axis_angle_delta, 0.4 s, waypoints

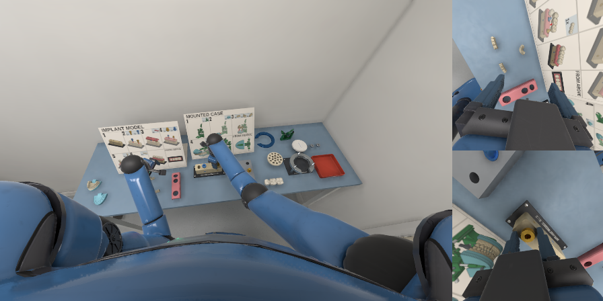R 536 89 927, 0 0 -100, -93 36 0, 39. L 416 407 1011, 30 17 -94, 93 -29 24, 94. Base. Camera 101 5 1717, 56 4 -83, 6 -100 0

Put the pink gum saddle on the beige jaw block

right position: -0.1 -0.4 1.4; rotation: 0.07 -0.92 -0.38 0.6
left position: -0.2 -0.6 -0.6; rotation: 0.18 0.21 -0.96 3.9
base: 0.0 0.0 0.0
